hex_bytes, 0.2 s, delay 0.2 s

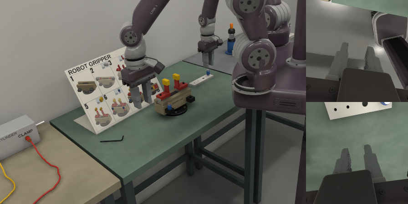R 204 645 1536, -1 100 -1, 75 1 66, 27. L -90 494 925, 1 100 0, 76 -1 65, 32. Base. Camera 764, -6 47 88, 99 12 0

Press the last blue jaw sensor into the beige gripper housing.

8D69208D8800800800B768038087FD800800800A89800800800
